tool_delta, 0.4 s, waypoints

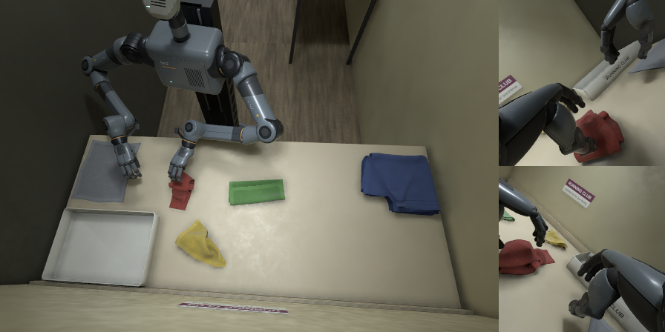R -550 1086 442, 13 93 -35, 28 -37 -88, 49, tips 16 14 123, 27 80 125, 6 80 125, -16 80 121. L -370 1120 440, -18 89 -42, 35 45 82, 63, tips 17 -7 123, 27 -87 125, 6 -87 125, -16 -87 121. Base. Camera 1196, -3 92 39, 100 4 0

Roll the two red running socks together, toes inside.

R500500501500500500499t500500500i500499500m500500500r500500500 L502515520495503506492t500494500i500503500m500503500r500502500 B500500499
